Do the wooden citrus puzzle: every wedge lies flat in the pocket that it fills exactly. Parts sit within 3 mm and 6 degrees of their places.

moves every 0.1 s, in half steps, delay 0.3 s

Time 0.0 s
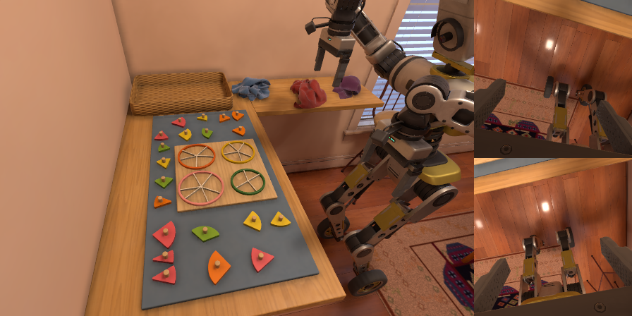C541 R575583443500600500477500597110e595542511 L592608358500600500477500597110e649564316

hold
B505500495
B516500483
B531499467
L494502501 B545498453
R494502503 B554497444
B557497440
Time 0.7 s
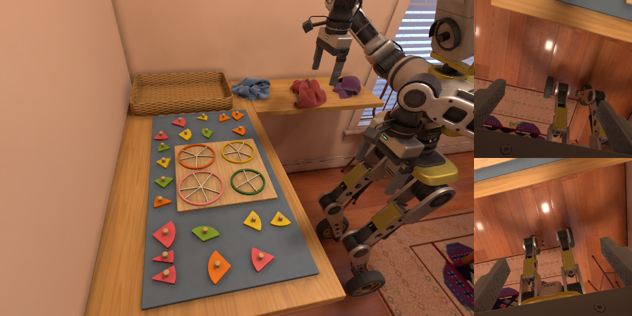C541 R571583445499600500481500598110e594542512 L585608360500600500480500598110e644564316

R500500502 L498500502 B555497442
B548498450
L502500500 B536499462
B521499477
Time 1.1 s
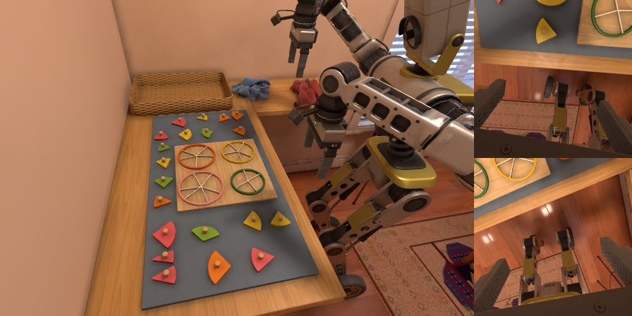C541 R550583460500600500498500600110e585542521 L549608374500600500497500600110e603564320

R506498497 L506498497 B509499494
L506498497 B511500512
B525501529
R493502495 L495502497 B541502543
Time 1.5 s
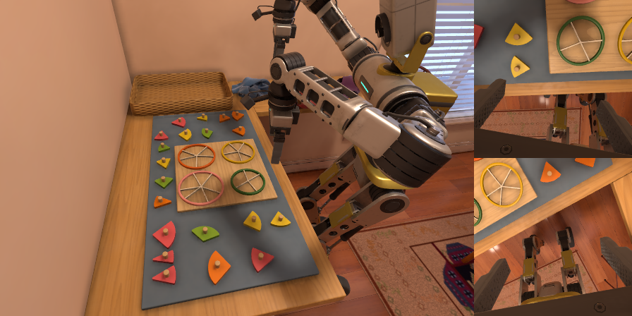C541 R539583470500600500508500600110e579542528 L529609384501600500507500600110e573564327

B552502552
B557503556
B556503556
B550502550
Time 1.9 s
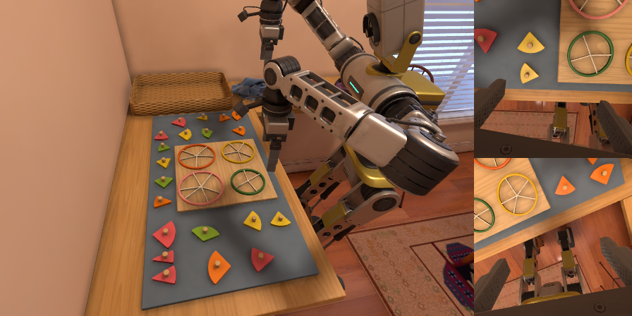C541 R524583460500600500498500600110e562542524 L523608374500600500497500600110e572564322

B539501540
B524501525
B509501510
R506498503 L504498503
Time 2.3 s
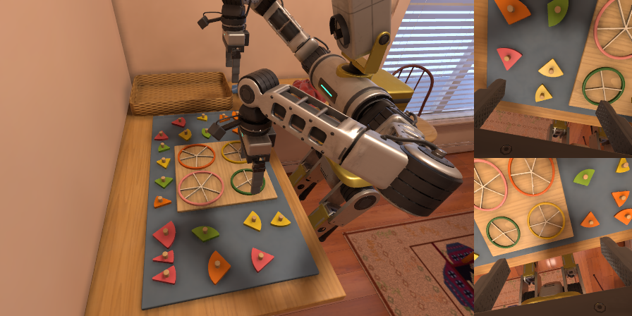C541 R498583442500600500482500598110e525542511 L511609357500600500482500598110e567564313

hold
hold
hold
hold
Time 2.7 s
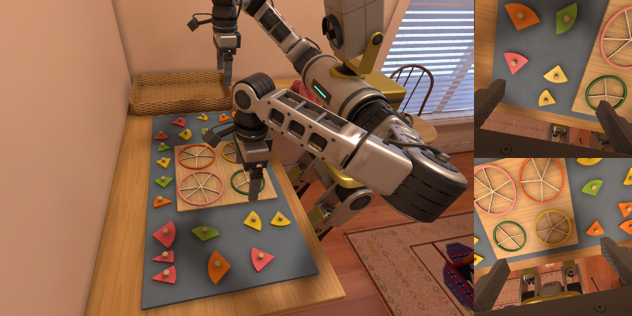C541 R494583438500600500479500598110e515542506 L510608353500600500479500598110e567564310

hold
E500503
E502521
E506551
E509581
E510598
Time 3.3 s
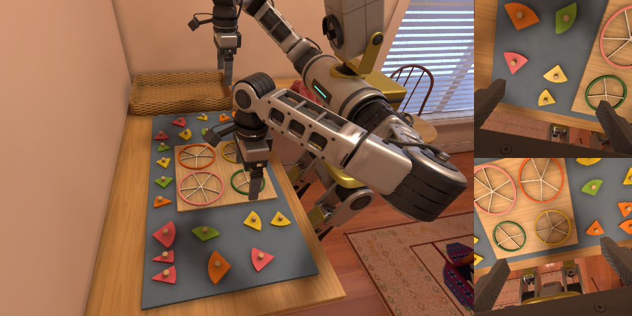C541 R494583438500600500479500598110e515542506 L510608354500600500479500598110e567564311

E510593
E507568
hold
hold
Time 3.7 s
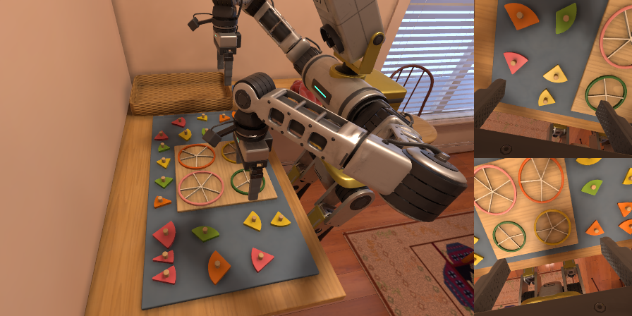C541 R494583438500600500479500598110e515542506 L510608354500600500479500598110e567564311

hold
hold
hold
hold
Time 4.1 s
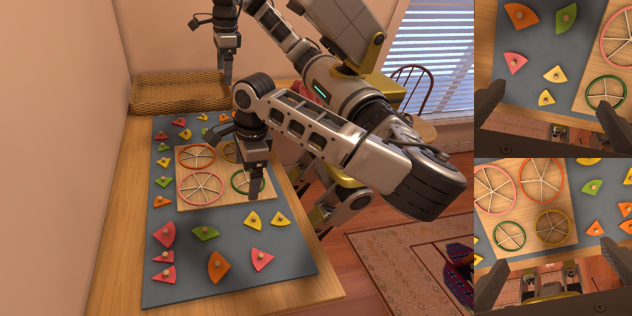C541 R494583438500600500479500598110e515542506 L510608354500600500479500598110e567564311

R500502502500500500460
R500510510500502500460
R500522522500502500460
R498540540500504500461
R497558556500506500500
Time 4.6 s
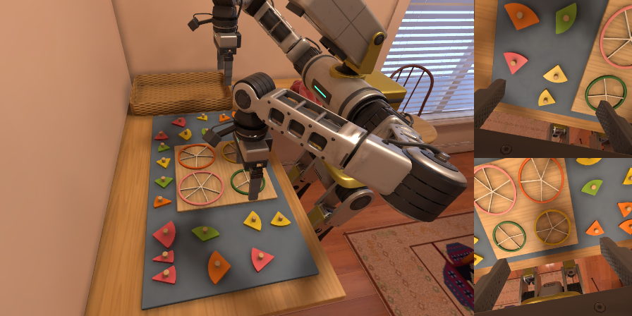C541 R494583438500600500479500598095e515542506 L510608354500600500479500598110e567564311

R499570569500508500500
R498578575500510500500e516542572
R499580577500510500500e523544572
R499580579500508500500e527550570
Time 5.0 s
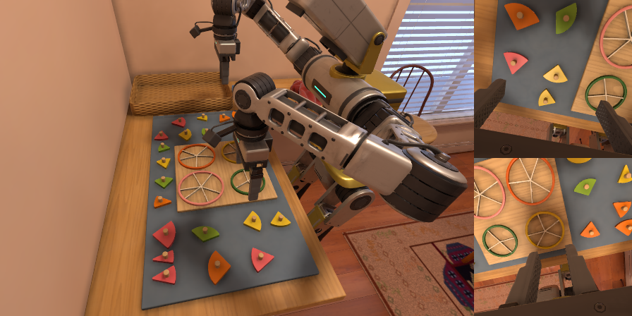C541 R494592447500600500482500598031e516547515 L510608354500600500479500598110e567564311

R499580579500508500500
R497578577500508500500
R497578577500508500500
R497580579502510500500
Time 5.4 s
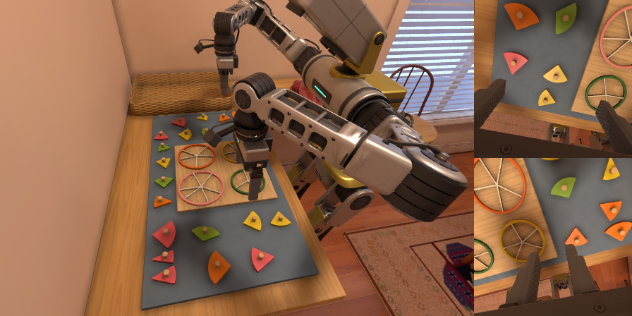C541 R493609463500600500489500599031e520557530 L510608354500600500479500598110e567564311

R499580579502510500500
R499580577500508500500
R498578571500508500500
R498576563500508500500
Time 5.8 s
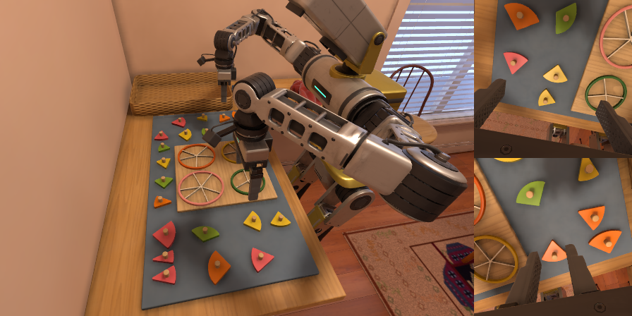C541 R493627480500600500495500600031e528570543 L510608354500600500479500598110e567564311

R497570546500506500500
R498560530
R499534514502502500500
hold
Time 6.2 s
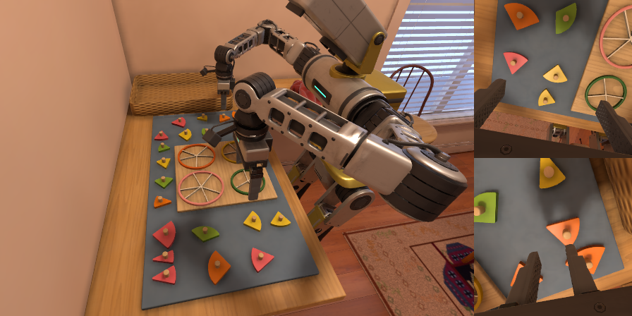C541 R492644496500600499502501600031e538581551 L510608354500600500479500598110e567564311

hold
hold
R500500500
R500510500
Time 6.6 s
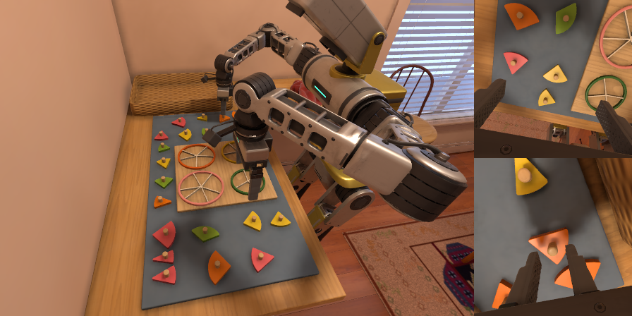C541 R492652500500600500503500600031e540583552 L510608354500600500479500598110e567564311

R500530498
R500536500
R502524500
R500510500
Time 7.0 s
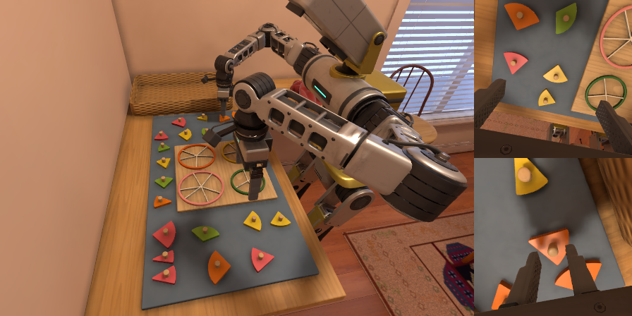C541 R492655500500600500503500600031e539584552 L510608354500600500479500598110e567564311

hold
R500500500
R500500500500500500469
hold
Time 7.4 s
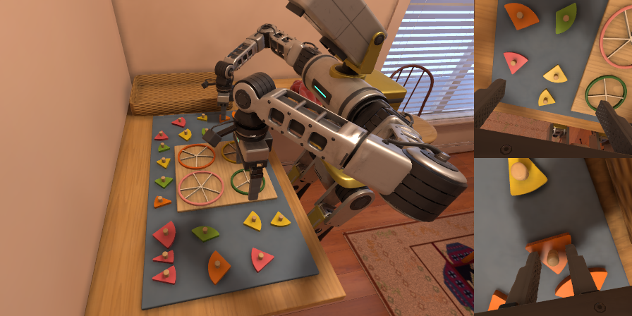C541 R492658500500600500503500600031e539584552 L510608354500600500479500598110e567564311

hold
hold
hold
hold
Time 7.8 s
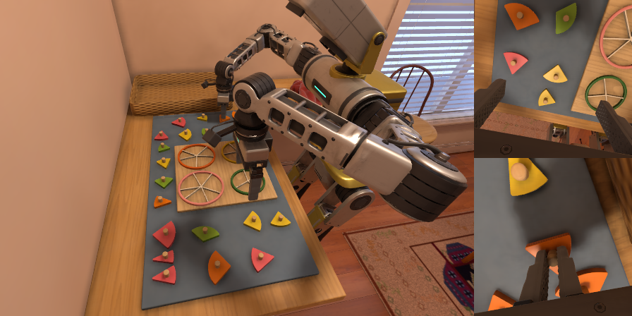C541 R492658500500600500503500600012e538584552 L510608354500600500479500598110e567564311

R500478500
R500456498
R497446485500502500500
R494448468500508498500
R487460440500516500500
R482476417500522500500
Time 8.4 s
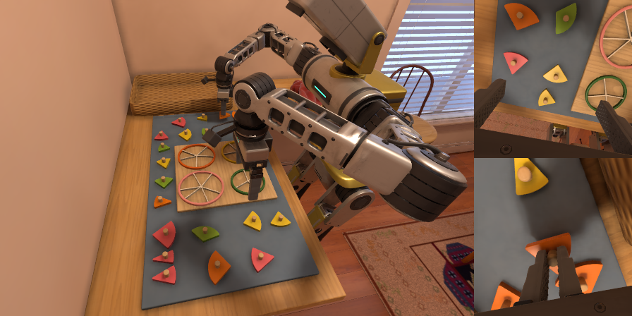C541 R492652499500600500504500600012e540584552 L510608354500600500479500598110e567564311

R479488400500526500500e417460437
R477494390498528500500e413460422
R475498385498528500500
R476500383498530502500
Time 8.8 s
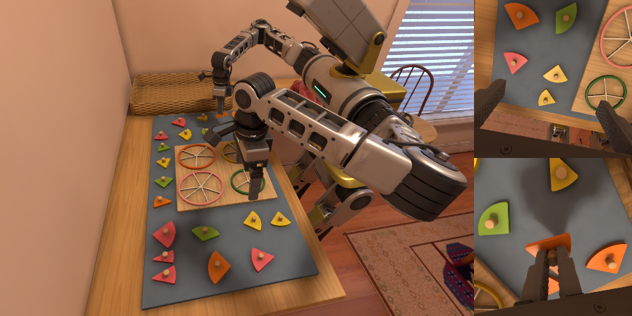C541 R489644485500600501517499599012e530579546 L510608354500600500479500598110e567564311

R475500385500530502500
R475500387500530500500
R476504395500528500500e456492404
R479508408498524502500e467496410
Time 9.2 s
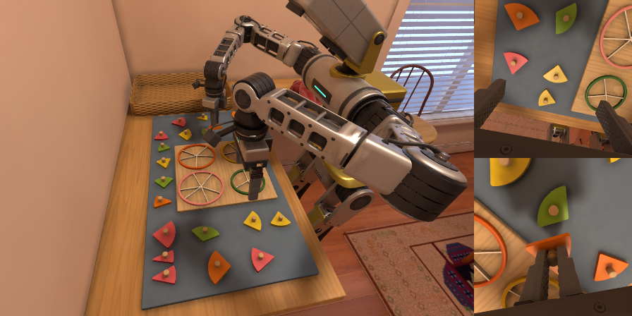C541 R484644460500600500538500593012e512572528 L510608354500600500479500598110e567564311

R487510432498516502500
R492516458500510500500
R496530481500506500500
R497538495
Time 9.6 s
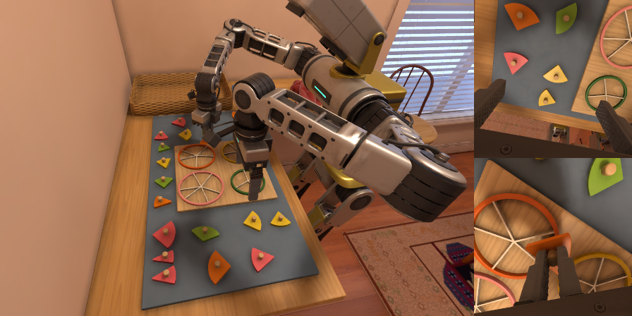C541 R479645438500600500555500584012e501571506 L510608353500600500479500598110e567565311

R500528502
hold
R500500500
hold
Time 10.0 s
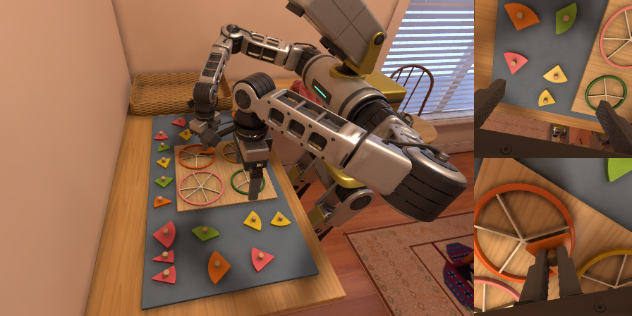C541 R479651435500600500558500581012e499574500 L510608354500600500479500598110e567564311

R500500500
R500504500
R500508500
R500514500
R500518498
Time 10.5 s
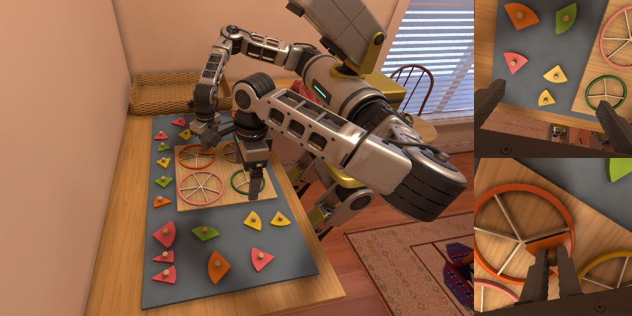C541 R479652435500600500558500582012e499574500 L510608354500600500479500598110e567564311

hold
R502504500
hold
hold
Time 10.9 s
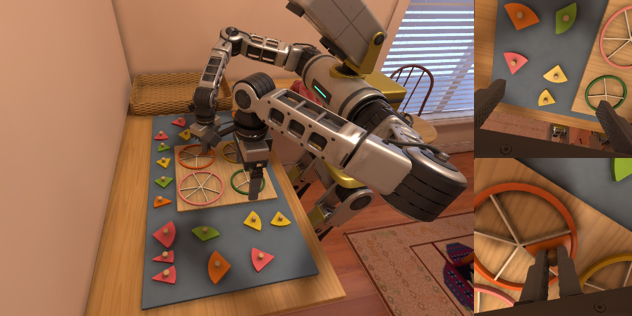C541 R479655434500600500558500582012e498576499 L510608354500600500479500598110e567564311

hold
R500500500500500500510
hold
hold
hold
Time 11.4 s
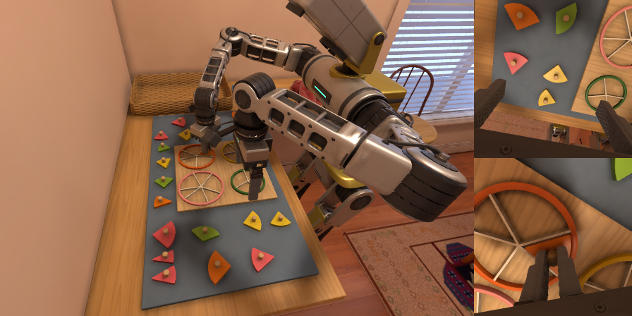C541 R479655435500600500558500582014e498576499 L510608354500600500479500598110e567564311

R500488500
R500466500
R495458507
R486468518500498500500
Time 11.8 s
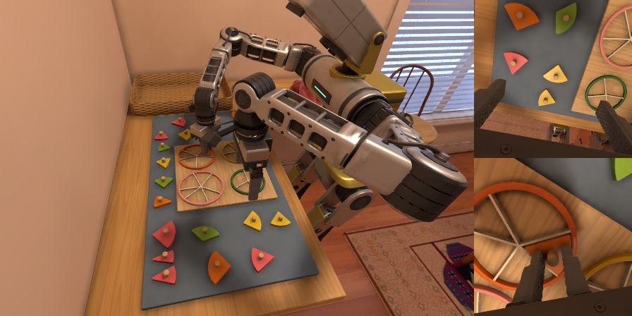C541 R479655435500600500558500582022e499576500 L510608354500600500479500598110e567564311

R473480535500498500509
R457488553500498500500
R444494571500496500500
R435498583500494500500e514506543
